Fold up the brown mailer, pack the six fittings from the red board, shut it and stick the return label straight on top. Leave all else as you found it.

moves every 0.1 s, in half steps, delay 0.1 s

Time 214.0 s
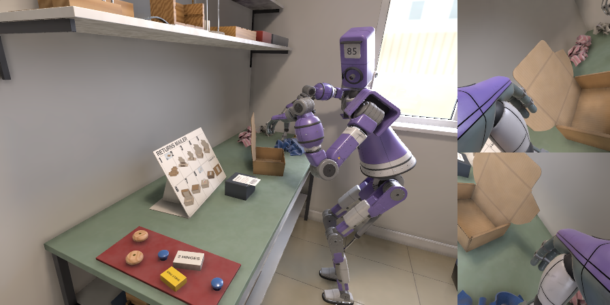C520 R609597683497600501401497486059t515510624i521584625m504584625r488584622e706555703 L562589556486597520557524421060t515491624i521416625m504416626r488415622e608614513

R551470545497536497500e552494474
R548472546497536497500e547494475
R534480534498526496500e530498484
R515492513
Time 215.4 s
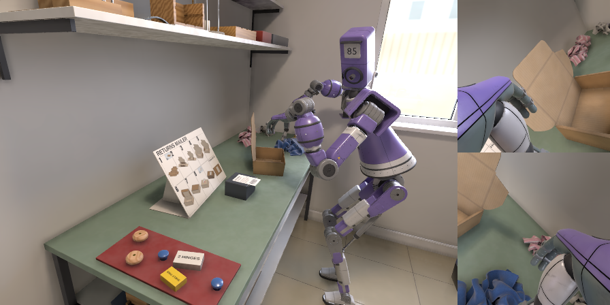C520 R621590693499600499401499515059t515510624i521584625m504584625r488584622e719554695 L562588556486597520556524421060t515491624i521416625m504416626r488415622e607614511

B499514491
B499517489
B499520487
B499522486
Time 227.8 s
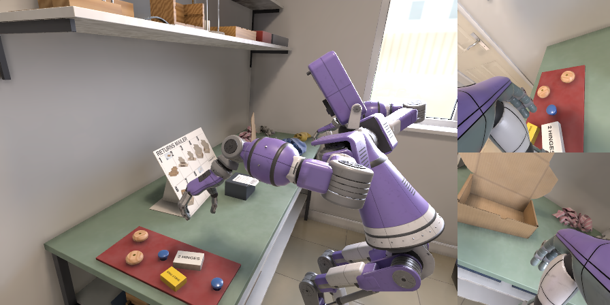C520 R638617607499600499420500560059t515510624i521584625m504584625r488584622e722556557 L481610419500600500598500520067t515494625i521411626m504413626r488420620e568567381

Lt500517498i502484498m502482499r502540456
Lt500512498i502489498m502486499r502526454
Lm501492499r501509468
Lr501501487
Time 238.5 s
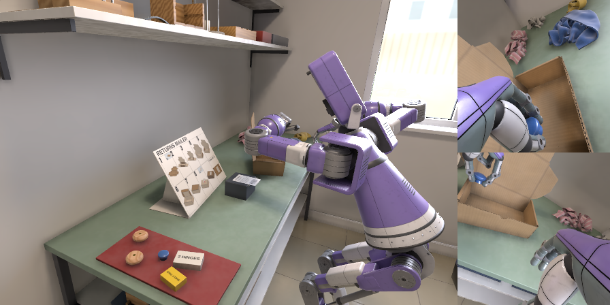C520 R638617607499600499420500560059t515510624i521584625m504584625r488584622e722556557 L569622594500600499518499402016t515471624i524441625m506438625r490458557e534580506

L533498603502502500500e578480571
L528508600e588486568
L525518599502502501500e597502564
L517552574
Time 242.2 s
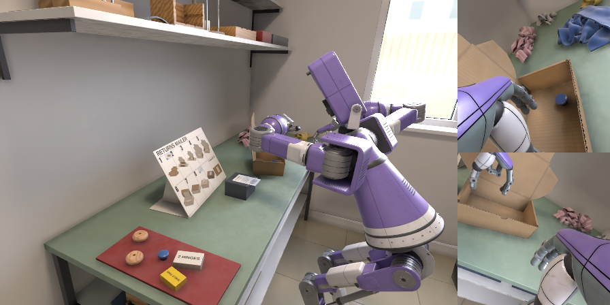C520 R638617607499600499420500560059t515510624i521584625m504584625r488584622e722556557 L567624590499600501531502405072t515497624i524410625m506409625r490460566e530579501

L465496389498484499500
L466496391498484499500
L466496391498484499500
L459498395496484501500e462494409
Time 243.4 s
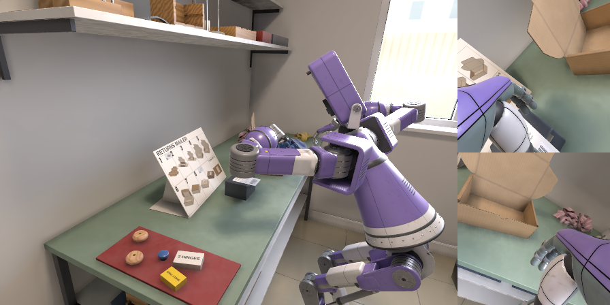C520 R638617607499600499420500560059t515510624i521584625m504584625r488584622e722556557 L532624527500600501562501422072t515497624i524410625m506409625r490460566e516580435

L427504415500486500500
L424504414500484500500
L425504416498484500500
L425506416498484500500
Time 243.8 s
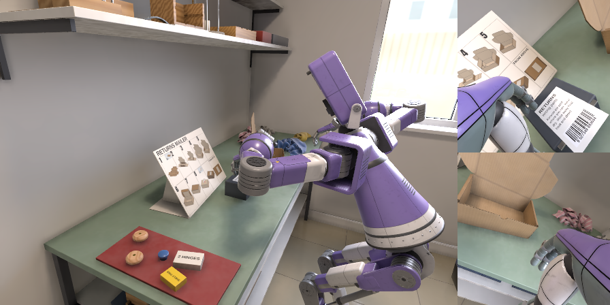C520 R638617607499600499420500560059t515510624i521584625m504584625r488584622e722556557 L516625509500600501571501429072t515497624i524410625m506409625r490460566e525581414

L425504416500484500500
L422504415500484500500
L425504418500484500500
L424506414500484500500
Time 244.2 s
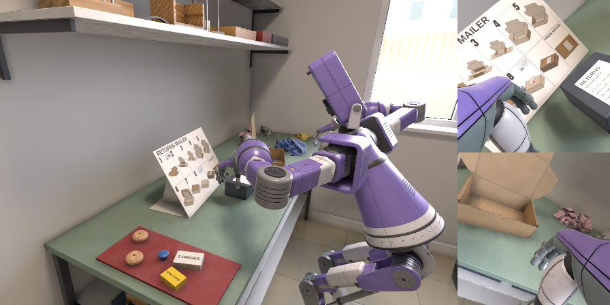C520 R638617607499600499420500560059t515510624i521584625m504584625r488584622e722556557 L500625491500600500578500438072t515497624i524410625m506409625r490460566e535581400

L424506414500484500500e538502461
L425504416500484500500e530506472
L425504418499484502500e523504478
L425504416499484502500e518500483
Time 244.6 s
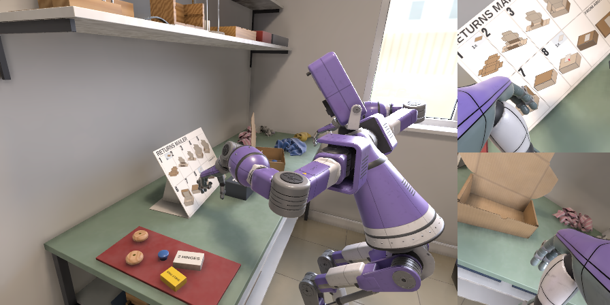C520 R638617607499600499420500560059t515510624i521584625m504584625r488584622e722557557 L483627472500600501585500448072t515497624i524410625m506409625r490460566e542582393

L427504415500484500500e512500489
L424504414500484500500e505500495
L425506416500484502500e498502499
L425506416499482502500
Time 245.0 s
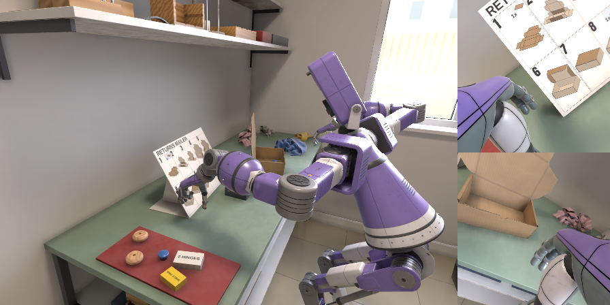C520 R638617607499600499420500560059t515510624i521584625m504584625r488584622e722556557 L467627454500600501591500458072t515497624i524410625m506409625r490460566e544582392

L425504416498484500500
L425504416498484500500
L425504418500484502500
L425504416500484502500
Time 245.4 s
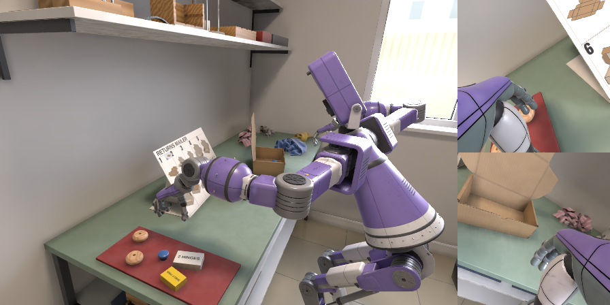C520 R638617607499600499420500560059t515510624i521584625m504584625r488584622e722556557 L453628438501600500595500468072t515497624i524410625m506409625r490460566e541582394

L425504416499484502500
L426506420498484500500
L428506421498484500500
L446504444499488502500
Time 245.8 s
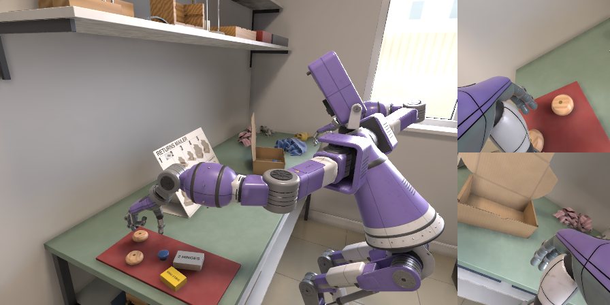C520 R638617607499600499420500560059t515510624i521584625m504584625r488584622e722556557 L435630418501600501598499481072t515497624i524410625m506409625r490460566e531582405

L475500475
hold
hold
L498508500
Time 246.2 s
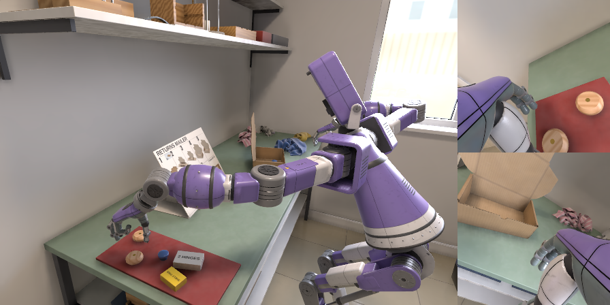C520 R638617607499600499420500560059t515510624i521584625m504584625r488584622e722556557 L431630412500600500599500484072t515497624i524410625m506409625r490460566e528582408

R500500500 L496544501
L496582501
L498588499
L498568499
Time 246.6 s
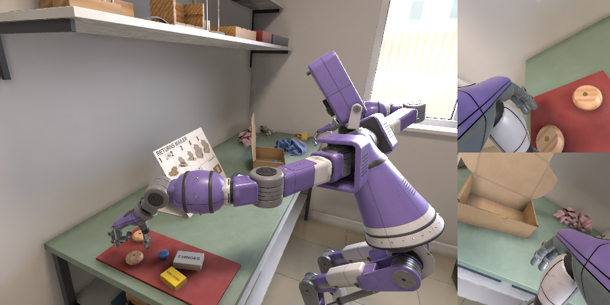C520 R638617607499600499420500560059t515510624i521584625m504584625r488584622e722556557 L430641412500600500599500484072t515497624i524410625m506409625r490460566e527586410

L500538500
hold
hold
hold
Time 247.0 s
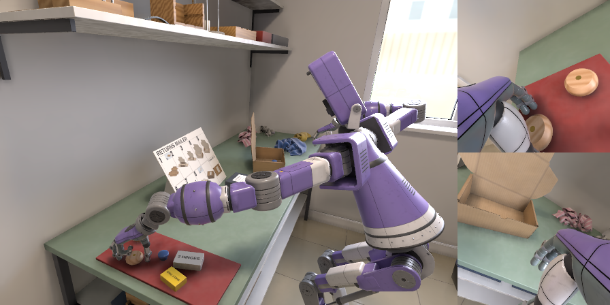C520 R638617607499600499420500560059t515510624i521584625m504584625r488584622e722556557 L430648412499600500599501484072t515497624i524410625m506409625r490460566e526588411

hold
Lt500497500i500502500m500503500
Lt500494500i500505500m500505500
Lm500505500
Lt500495500i500505500m500505500
Lt500495500i500505500m500505500
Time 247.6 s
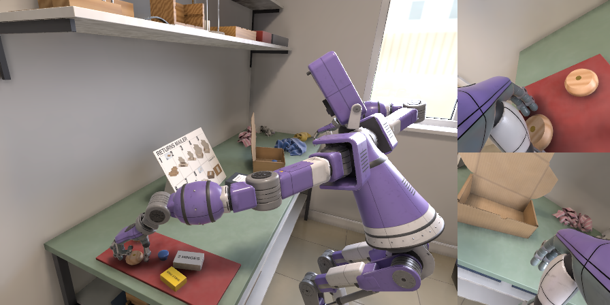C520 R638617607499600499420500560059t515510624i521584625m504584625r488584622e722556557 L430648412499600500599501484063t515492624i524414625m506414625r490460566e526588411

Li500505500m500505500
Lt500496500i500505500m500505500
Lt500496500i500505500m500505500
Lt500496500i500505500m500505500
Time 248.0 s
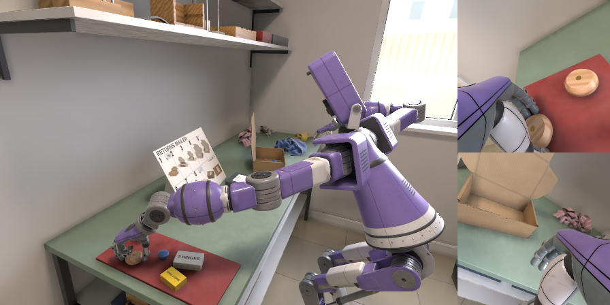C520 R638617607499600499420500560059t515510624i521584625m504584625r488584622e722556557 L430648412499600500599501484052t515487624i524420625m506420625r490460566e526588411

Lt500496500i500505500m500505500
Lt500501500i500501500m501500500
Lt500495500i500501500m500501500
Lt501492499i499502499m500502499r500500497
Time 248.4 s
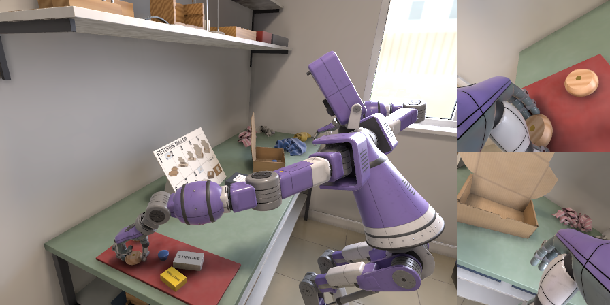C520 R638617607499600499420500560059t515510624i521584625m504584625r488584622e722556557 L430648412499600500599501484049t515487624i524423626m507423625r490460566e526588411

hold
Lt500492499i500504499m500504499r500500497
Li500505500r500500497
hold
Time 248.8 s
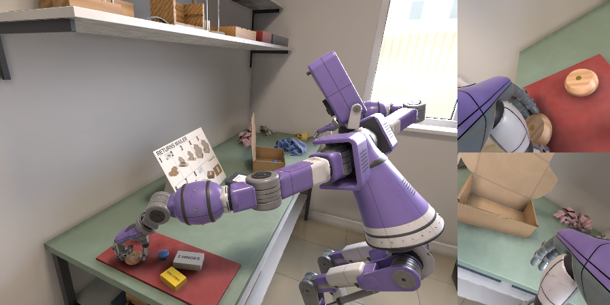C520 R638617607499600499420500560059t515510624i521584625m504584625r488584622e722556557 L430648412499600500599501484047t515485624i524423625m506423625r490460563e526588411

L500494500r500500497
L503454503
L509418510
L531420533500504500500r500499499
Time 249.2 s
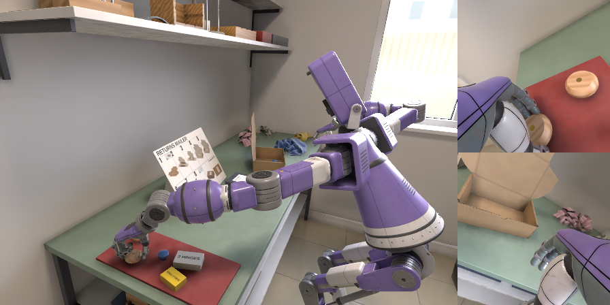C520 R638617607499600499420500560059t515510624i521584625m504584625r488584622e722556557 L430642413499600500599501484046t515485624i524424626m506423625r490460559e528585408

L555448560500506500500
L569472575500506498500
L572488581501508498500t501493499r500499499
L573496585501508498500
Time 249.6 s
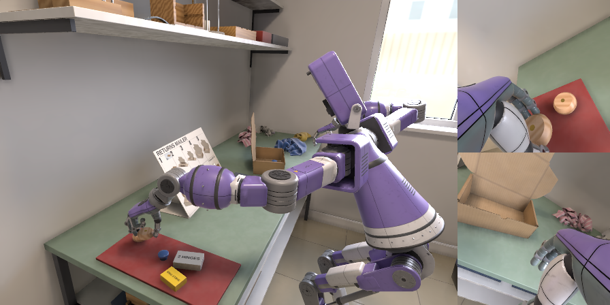C520 R638617607499600499420500560059t515510624i521584625m504584625r488584622e722556557 L442632426499600499598501480046t515485624i524424626m506423625r490459558e538581397

L575496582501508498500
L578496585501508498500
L576496586502508500500
L573496583501508498500e506502492
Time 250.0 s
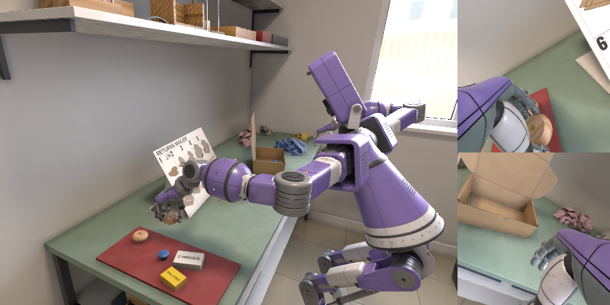C520 R638617607499600499420500560059t515510624i521584625m504584625r488584622e722556557 L457630443499600500597501475046t515485624i524424626m506423625r490458558e543580393

L575496584500508498500e500506498
L575494584500508498500
L573494583501508498500
L573496583501508498500
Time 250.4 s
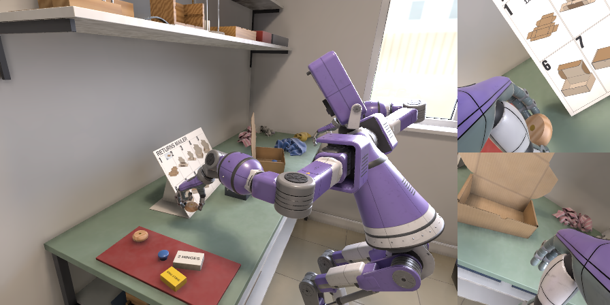C520 R638617607499600499420500560059t515510624i521584625m504584625r488584622e722556557 L473629462499600500595501470046t515485624i524424626m506423625r490458558e542581393

L573496583500508500500
L573494583500508500500
L575494584500508498500
L575494584500508498500
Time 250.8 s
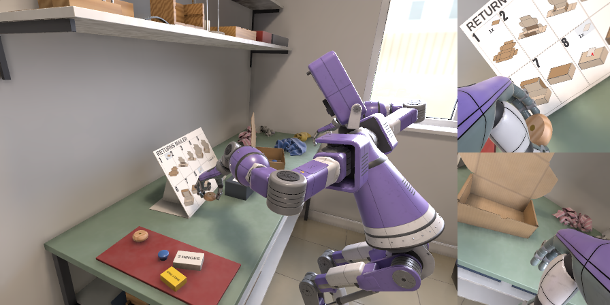C520 R638617607499600499420500560059t515510624i521584625m504584625r488584622e722556557 L489628479499600500593501464046t515485624i524424626m506423625r490458558e535582399

L573494583500508500500
L573494583501508498500e450504564
L573494583501508498500
L573494583500508500500
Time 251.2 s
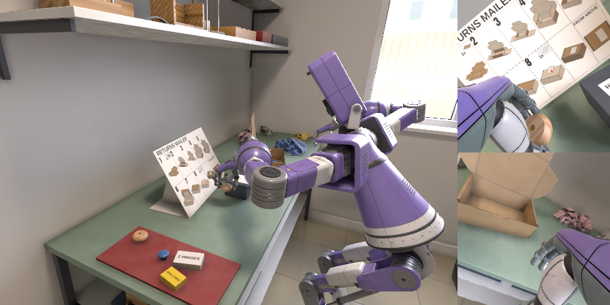C520 R638617607499600499420500560059t515510624i521584625m504584625r488584622e722556557 L505627497500600501591500459046t515485624i524424626m506423625r490458558e525583413

L575496582500508500500
L573494583500508498500
L573494583500508498500e465500614
L573494583500506500500e472498619
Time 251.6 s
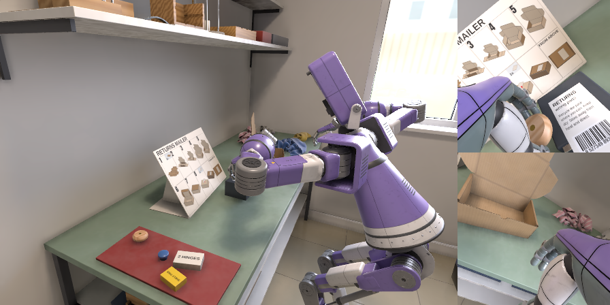C520 R638617607499600499420500560059t515510624i521584625m504584625r488584622e722556557 L519626513500600500589500455046t515485624i524424626m506423625r490458558e517584429

L573494583500508500500e484496622
L575494582500508500500e494494623
L575494582500508500500e504492621
L575494584500508500500e514478620
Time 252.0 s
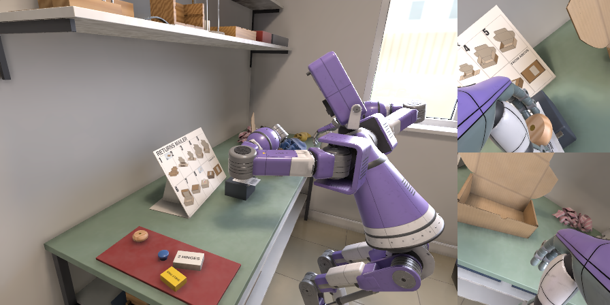C520 R638617607499600499420500560059t515510624i521584625m504584625r488584622e722556557 L534624530500600500587500450046t515485624i524424626m506423625r490458558e514583455

L573494583500508500500e524458611
L571492583502508500500e535454607
L568492588502508500500e540472601
L555494593500508500500e545490594
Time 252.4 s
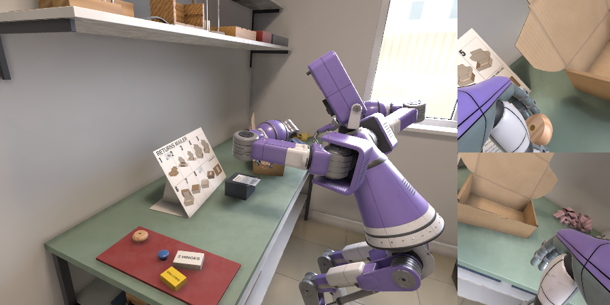C520 R638617607499600499420500560059t515510624i521584625m504584625r488584622e722556557 L552623551499600500583501445046t515485624i524424626m506423625r490458558e521575486

L544496600500508500500e546496583
L537496604502508500500e551498578
L533498605502506500500e553496571
L531502606502508500500
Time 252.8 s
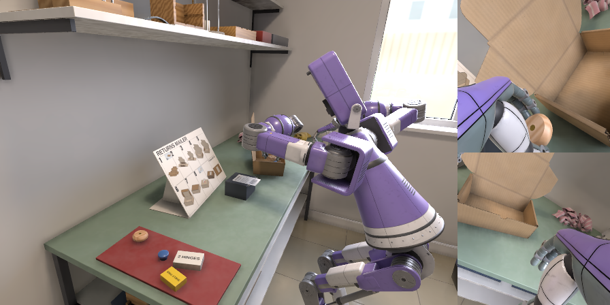C520 R638617607499600499420500560059t515510624i521584625m504584625r488584622e722556557 L561622572500600499580500440046t515485624i524424626m506423625r490458558e532574503

L527514598502508500500
L518550572
L507586544
L499598519
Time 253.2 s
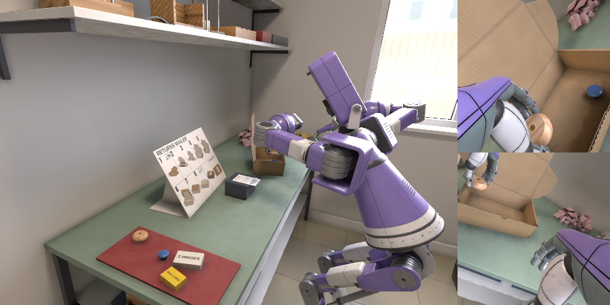C520 R638617607499600499420500560059t515510624i521584625m504584625r488584622e722556557 L567629590500600499578499437046t515485624i524424626m506423625r490458558e542581514

L496592507e503580497
L497576503502502500500e503572495
L496554501
L498528499
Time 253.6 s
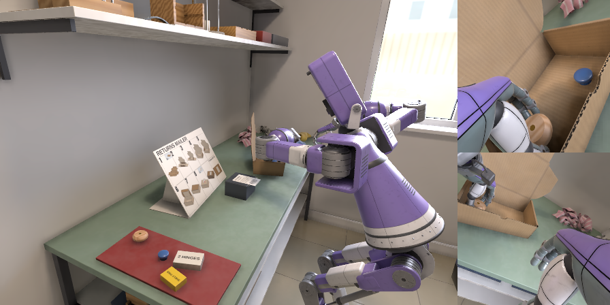C520 R638617607499600499420500560059t515510624i521584625m504584625r488584622e722556557 L566647592500600500577500437046t515485624i524424626m506423625r490458558e543593513

hold
hold
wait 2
Lt500494500i499503500m500503500
Lt500498500i500501500m500501500
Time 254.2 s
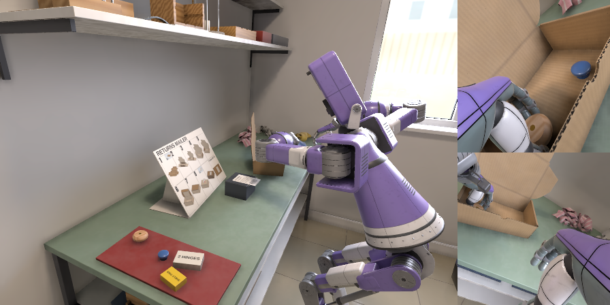C520 R638617607499600499420500560059t515510624i521584625m504584625r488584622e722556557 L566649592500600500577500437046t515485624i524424626m506423625r490458558e543594513

Lt500501500i500499500m500499500
Lt500501500i500499500
Lt500502500i500498500m500498500
Lt500502500i500497500m500497500
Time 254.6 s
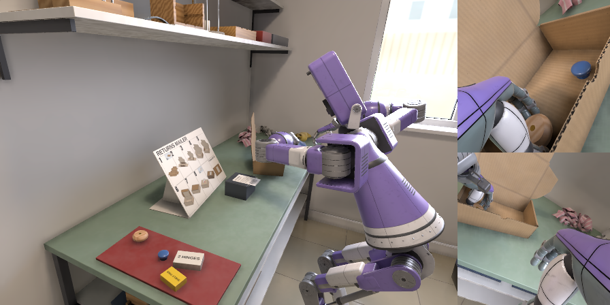C520 R638617607499600499420500560059t515510624i521584625m504584625r488584622e722556557 L566649592500600500577500437049t515487624i524423626m506422625r490458558e543594513

Lt500505500i500493500m500494500r500500501
Lt500504500r500501504
Lr500501505
Lr500501506
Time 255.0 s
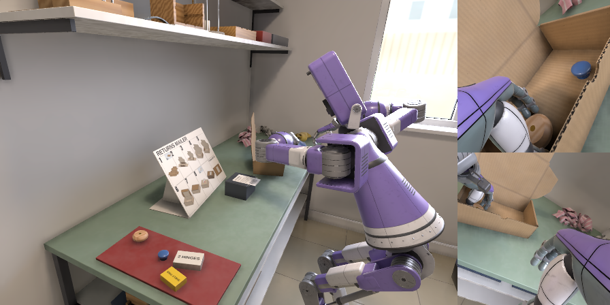C520 R638617607499600499420500560059t515510624i521584625m504584625r488584622e722556557 L566649592500600500577500437060t515491624i524416626m506416625r490459560e543594513

L500492500
L500454500r500501503
L500412498t500502500i500497500m500497500
L497396486500498500500t500506500i500494500m500494500r500500501e486442495
